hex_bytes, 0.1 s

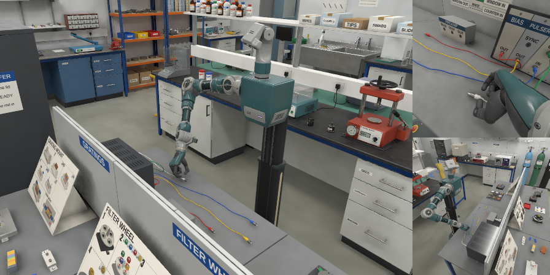R -114 925 1470, 31 91 -27, -64 -1 -77, 12, tips 17 28 106, 17 66 108, 6 44 74, -10 40 66, -22 39 60. Base. Camera 946, 0 42 91, 100 -1 0

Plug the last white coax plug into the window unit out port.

7E97FC84C800800800E19800800800800800800800800800800800800800800800800800800
